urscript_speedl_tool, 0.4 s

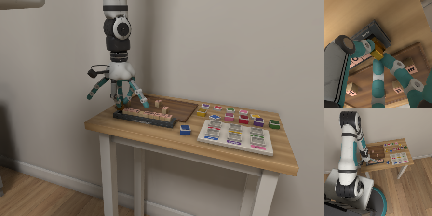R -135 270 761, 3 100 6, 32 -6 95, 13, tips 0 -21 147, 112 -36 129, 7 9 146, -6 9 146, -112 -36 129. Base. Camera 328, 2 36 93, 100 -4 0

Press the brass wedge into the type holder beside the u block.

speedl(in_tool([-0.010, -0.002, 0.002, 0.00, 0.00, 0.11]), a=5)
rq_move(255)
set_thumb([0.000, 0.000, 0.000])
set_index([0.000, 0.000, 0.000])
set_middle([0.000, 0.000, 0.000])
set_ring([0.000, 0.000, 0.000])
set_little([0.000, 0.000, 0.000])
set_base([0.000, 0.000, 0.000])
